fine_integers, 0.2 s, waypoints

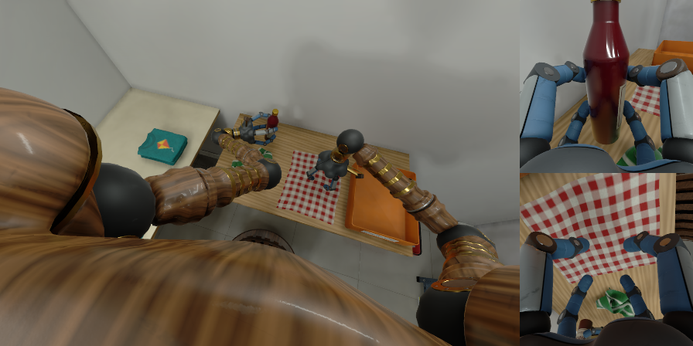R 514 -162 998, 0 0 -100, -44 90 0, 79, tips 0 -49 179, 49 0 179, 0 49 179, -49 0 179. L 713 144 1000, 54 -84 -8, -61 -45 65, 74, tips 0 47 177, 45 -3 177, 2 -46 178, -46 2 178. Base. Camera 97 18 1781, 40 13 -91, 30 -95 0
51400,-16169,99768,-7143,30590,12,7859,0,-4903,17854,4913,2,17865,1,4916,17864,-4916,2,17865,71342,14433,99960,17508,-2483,10706,7380,0,4711,17723,4508,-339,17736,208,-4629,17759,-4574,151,17756,0,0,0

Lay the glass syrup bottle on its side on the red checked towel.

49023,-18832,99201,-7942,30396,34,5920,0,-3803,17854,3713,2,17865,1,3716,17864,-3716,2,17865,69466,9481,100468,17670,-4930,9165,5870,100,2516,16825,1614,1870,16338,-1756,-1423,16251,-1357,-1749,16156,-2,1,3
